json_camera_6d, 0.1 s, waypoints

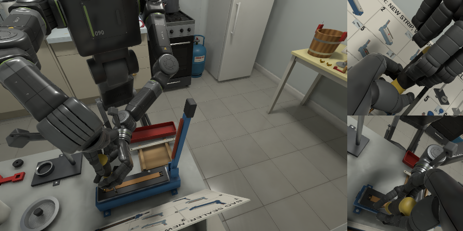R -192 129 469, 2 85 53, -17 -51 84, 27, tips 15 23 125, 24 66 126, 7 64 125, -10 43 56, -22 41 51. L -206 188 494, -56 68 -48, -82 -38 43, 8, tips 15 -35 125, 24 -58 125, 7 -58 125, -10 -40 66, -22 -39 60. Base. Camera 659, -1 -74 -68
{"right": {"position": [-0.192, 0.129, 0.469], "rotation": [-0.985, 0.111, -0.134, -0.172, -0.515, 0.840], "gripper": 0.027, "thumb": [0.015, 0.023, 0.125], "index": [0.024, 0.066, 0.126], "middle": [0.007, 0.064, 0.125], "ring": [-0.010, 0.043, 0.056], "little": [-0.022, 0.041, 0.051]}, "left": {"position": [-0.206, 0.188, 0.494], "rotation": [-0.107, -0.631, -0.768, -0.822, -0.379, 0.426], "gripper": 0.008, "thumb": [0.015, -0.035, 0.125], "index": [0.024, -0.058, 0.125], "middle": [0.007, -0.058, 0.125], "ring": [-0.010, -0.040, 0.066], "little": [-0.022, -0.039, 0.060]}, "base": [0.000, 0.000, 0.000]}

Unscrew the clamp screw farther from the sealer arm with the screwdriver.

{"right": {"position": [-0.190, 0.127, 0.468], "rotation": [-0.974, -0.155, 0.165, 0.221, -0.498, 0.839], "gripper": 0.031, "thumb": [0.015, 0.021, 0.125], "index": [0.024, 0.069, 0.126], "middle": [0.007, 0.068, 0.125], "ring": [-0.010, 0.042, 0.056], "little": [-0.021, 0.041, 0.051]}, "left": {"position": [-0.206, 0.188, 0.495], "rotation": [-0.109, -0.624, -0.774, -0.822, -0.381, 0.423], "gripper": 0.008, "thumb": [0.015, -0.035, 0.125], "index": [0.024, -0.058, 0.125], "middle": [0.007, -0.058, 0.124], "ring": [-0.010, -0.040, 0.066], "little": [-0.021, -0.039, 0.059]}, "base": [0.001, 0.000, 0.000]}
